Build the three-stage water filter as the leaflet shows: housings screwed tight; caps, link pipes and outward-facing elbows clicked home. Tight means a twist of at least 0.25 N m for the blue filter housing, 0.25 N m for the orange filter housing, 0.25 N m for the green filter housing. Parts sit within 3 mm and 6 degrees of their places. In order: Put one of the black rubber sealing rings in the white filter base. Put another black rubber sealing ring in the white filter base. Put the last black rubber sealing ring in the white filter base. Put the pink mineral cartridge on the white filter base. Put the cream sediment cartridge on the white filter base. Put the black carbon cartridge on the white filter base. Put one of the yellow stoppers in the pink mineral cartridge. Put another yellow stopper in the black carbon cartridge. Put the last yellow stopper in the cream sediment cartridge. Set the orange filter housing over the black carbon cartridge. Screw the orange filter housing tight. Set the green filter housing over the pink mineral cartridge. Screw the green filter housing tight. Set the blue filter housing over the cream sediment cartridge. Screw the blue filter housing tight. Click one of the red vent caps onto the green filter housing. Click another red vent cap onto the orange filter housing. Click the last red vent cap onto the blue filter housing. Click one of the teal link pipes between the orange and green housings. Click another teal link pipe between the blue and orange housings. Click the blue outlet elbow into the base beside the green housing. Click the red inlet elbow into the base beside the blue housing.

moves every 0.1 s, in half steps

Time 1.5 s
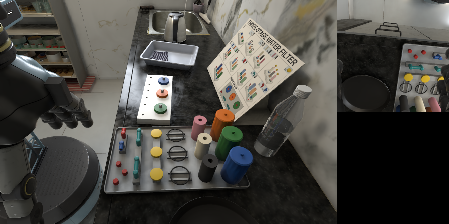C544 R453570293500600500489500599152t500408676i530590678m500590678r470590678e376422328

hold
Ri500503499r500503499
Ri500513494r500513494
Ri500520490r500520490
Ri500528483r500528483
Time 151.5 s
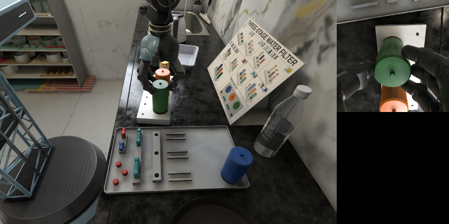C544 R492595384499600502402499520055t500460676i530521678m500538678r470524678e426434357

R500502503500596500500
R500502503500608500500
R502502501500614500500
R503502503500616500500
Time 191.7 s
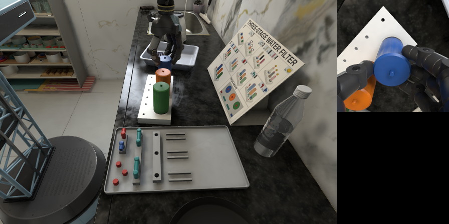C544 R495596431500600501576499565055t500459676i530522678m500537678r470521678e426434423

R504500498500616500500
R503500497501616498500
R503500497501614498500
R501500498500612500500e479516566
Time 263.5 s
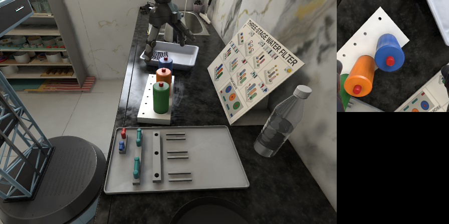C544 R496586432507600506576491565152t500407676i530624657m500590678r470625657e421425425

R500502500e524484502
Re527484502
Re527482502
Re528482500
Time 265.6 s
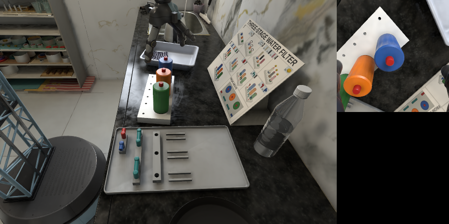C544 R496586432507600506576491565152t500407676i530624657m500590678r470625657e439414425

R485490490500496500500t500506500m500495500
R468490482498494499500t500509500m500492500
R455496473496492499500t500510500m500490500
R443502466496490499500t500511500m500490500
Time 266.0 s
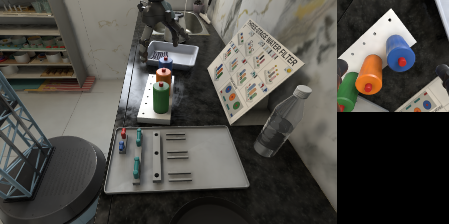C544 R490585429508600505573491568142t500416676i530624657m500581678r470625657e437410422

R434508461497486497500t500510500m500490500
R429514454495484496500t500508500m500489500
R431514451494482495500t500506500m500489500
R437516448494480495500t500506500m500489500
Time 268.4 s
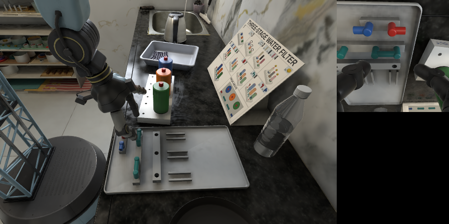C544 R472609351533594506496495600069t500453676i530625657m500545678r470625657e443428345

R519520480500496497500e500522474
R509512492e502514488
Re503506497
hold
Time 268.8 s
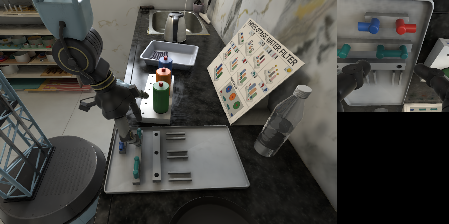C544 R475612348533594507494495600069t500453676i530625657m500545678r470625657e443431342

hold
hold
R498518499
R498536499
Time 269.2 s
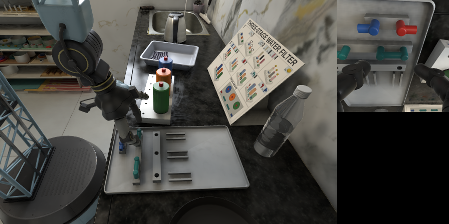C544 R474614348533594507494495600069t500453676i530625657m500545678r470625657e444432342

R497542500
R500534500
R498520499
hold
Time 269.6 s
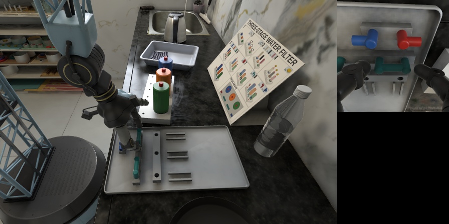C544 R474620348533594507494495600069t500453676i530625657m500545678r470625657e447439342

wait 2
Rt500502500m500498500
Rt500505500m500495500
hold
Rt500505500m500495500
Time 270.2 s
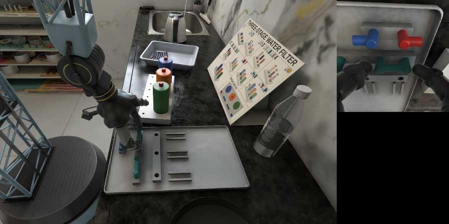C544 R474620348534594507494495600064t500455676i530625657m500542678r470625657e447439342

Rt500505500m500495500
Rt500505500m500495500
Rt500505500m500495500
Rt500503500i500499501m500494499r500498501
Rt500507499i500494505m500487497r500494505
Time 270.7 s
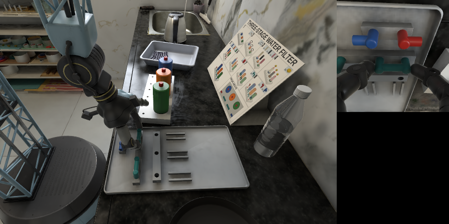C544 R474620348534594507494495600055t500459676i530624657m500538678r470623658e447439342

Rt500511497i500493506m500481495r500493506
R499496502i500492506r500492506
R499478502t500513498i500492506m500481496r500492506
R499458502t500512498i500492506r500492506
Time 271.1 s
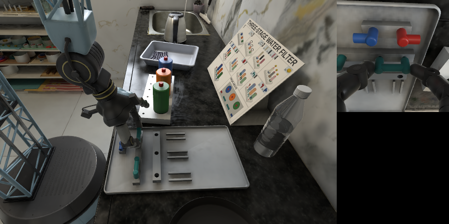C544 R474617348534594507494495600053t500460676i530615665m500537678r470614665e446437342

R495448509500502497500i500492505r500492505
R486450520501502496500i500492505r500492505
R475466539501502496500i500492505r500492505
R470482555501504493500i500492505r500492505
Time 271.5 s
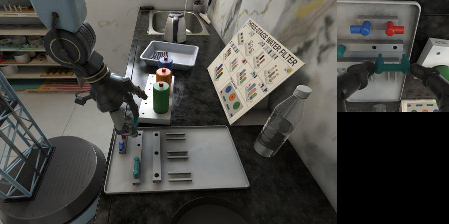C544 R471609353536593507496495600053t500460676i530605671m500536678r470605671e444428346

R471496579500506490500i500492505r500492505e529506565
R478502596499506489500i500491504r500493503
R486504605500506487500
R493506609500508487500
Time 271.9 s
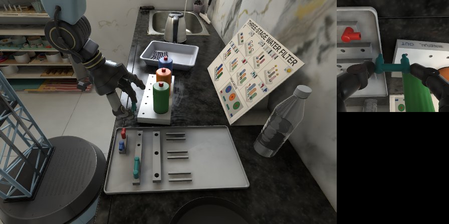C544 R467609372544590505500494600053t500460676i530595676m500536678r470596675e451431362

R503504609500508487500i500499501r500498501e532528599
R513504607500506487500e526526600
R527506593499506489500e520522589
R534508575499504492500e514518577
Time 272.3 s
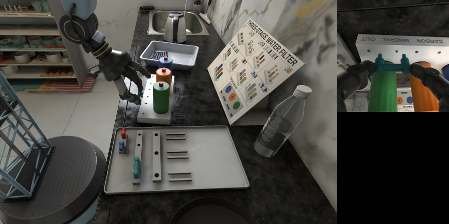C544 R471610392551586502505495600053t500460676i530595676m500536678r470595676e456436381

R530514551499502494500e512520551
R519518531498502496500e511524530
R508514512e507518511
Re502508504
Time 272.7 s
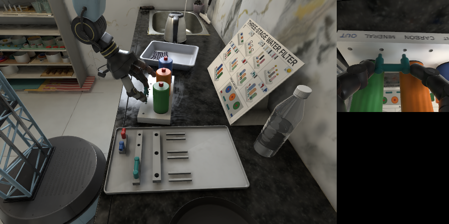C544 R475613397553585501506495600053t500460676i530595676m500536678r470595676e458440388

R500500500
hold
hold
R500508500503498500500t500518496i500501499m500474493r500501499
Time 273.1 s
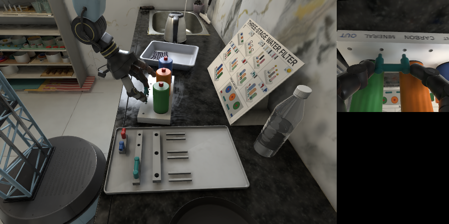C544 R475613398553585501506495600053t500460676i530595676m500536678r470595676e458440389

R500512503t500520495m500471491
R500514500502500501500t500521495i500500499m500470491
R499508502i500499500r500499500
R497504500r500499501
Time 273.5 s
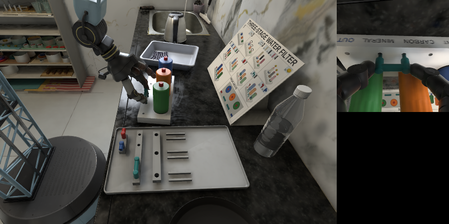C544 R474615398552585502505494600052t500461676i530595676m500536678r470595676e459442388

R496502499
R494502501502500501500
R494502501502500504500
R503502500501500511500
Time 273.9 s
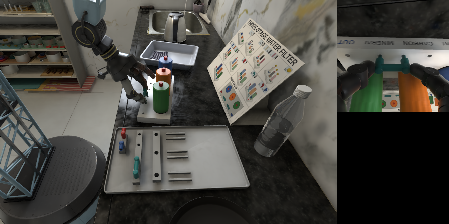C544 R473615398551586503506494600052t500461676i530594676m500536678r470595676e459442387

R510502500501500521500
R516502500501500527500
R513502500502500525500
R511504499502500520500
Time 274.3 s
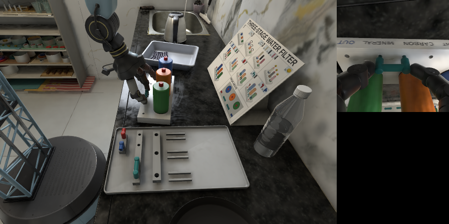C544 R476616398537593503507494600052t500461676i530594676m500536678r470594676e457436387

hold
R503502500501500506500
hold
hold
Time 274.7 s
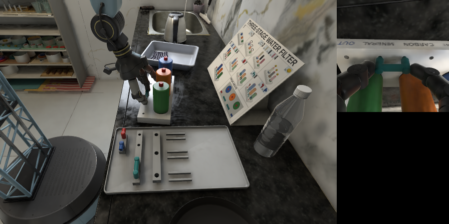C544 R476616398533594504507494600052t500461676i530594676m500536678r470594676e456435387

hold
R500504500
R500510500
R500514500
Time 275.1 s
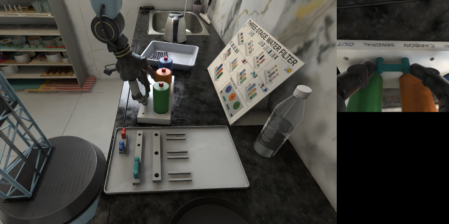C544 R476618398533594504507494600052t500461676i530594676m500536678r470594676e457436387

R502512501
R502512501
R504516501
R504520501
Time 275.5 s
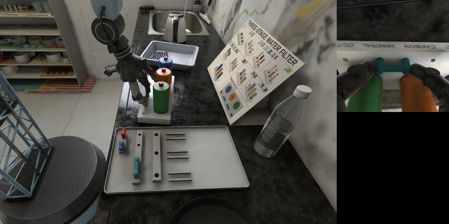C544 R476618398534594503507494600052t500461675i530594676m500537678r470594676e457437388

R504522501
hold
hold
hold
R502510501t500515497m500476494
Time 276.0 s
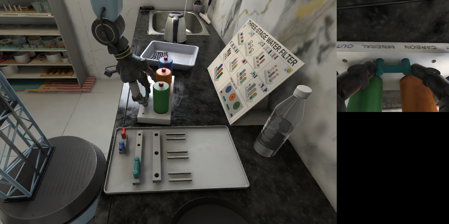C544 R476619398534594503507494600052t500462675i530594676m500537677r470594676e458438388

R502504501t500511498m500481496
R499498502t500509499m500485497
R499492502t500507499m500487498
R499490502t500506499m500490498
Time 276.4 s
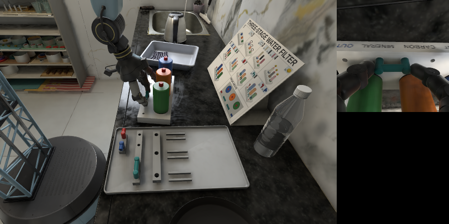C544 R476618398533594503507494600054t500460676i530594676m500537678r470594676e457437388

R500488500t500506499i500501500m500491499r500501500
R498488499t500506499i500503499m500492499r500503499
Rt500505499i500505498m500493499r500505498
Ri500506497r500506497
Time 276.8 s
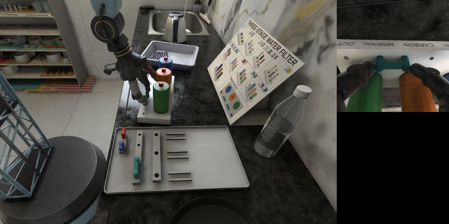C544 R476617398533594504507494600055t500460676i530598675m500537679r470598675e457436387

Ri500507497m500493498r500507496
Rt500504499i500506497r500506496
R500496500t500502500i500501499m500497500r500501499
R500494500t500501500i500496502m500500501r500496502
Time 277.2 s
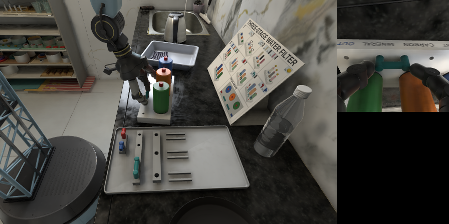C544 R476617398533594504507494600055t500459676i530603672m500538679r470603672e456436387

R500490500t500499500m500501500
R500488500
R500490500t500498500m500501500
Rt500497500i500508496m500504500r500508496
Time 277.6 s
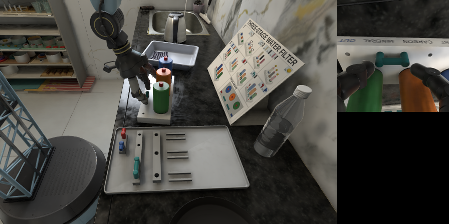C544 R476614398534594504507494600057t500458676i530600674m500539679r470600674e456433388

Rt500493500i500516490m500507500r500515491
Ri500516490m500507499r500516490
Ri500515489r500515489
Ri500511492r500511491
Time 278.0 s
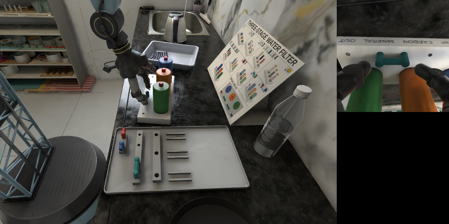C544 R476614398533594504507494600069t500453676i530617664m500545678r470616664e455433388

R500498500t500499500i500507494m500499500r500508493
R498484499t500501500i500504496m500499500r500505496
R497472495i500502498
R488468477e484470466
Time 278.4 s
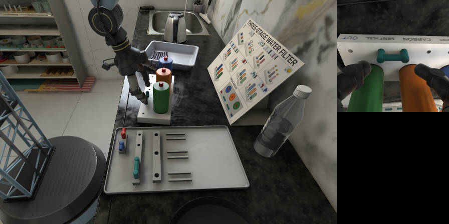C544 R476612397533594504507494600069t500453676i530623658m500545678r470625657e454431387

R481476453502498501500e486478442
R471488422e486488413
R469496399500496503500e483496392
R474500387502494504500e476498376
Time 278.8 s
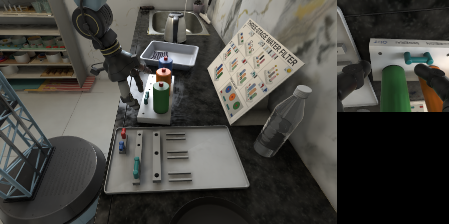C544 R470609381532595504505494600069t500453676i530624657m500545678r470625657e451427372

R483500382502494504500e468498372
R493502380502494504500e461500374
R497502381502494504500
R501500379502494504500
